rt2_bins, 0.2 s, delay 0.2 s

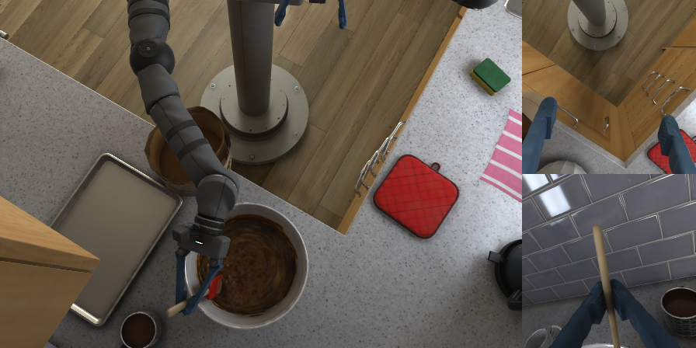R 920 -35 1147, 96 -18 -24, -23 -95 -21, 0. L 296 168 1265, 0 0 -100, -5 100 0, 124. Camera 883 115 2120, -26 -2 -97, -10 100 0

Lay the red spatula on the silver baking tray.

0 124 132 156 128 128 128 255 128 128 128 128 128 128 0
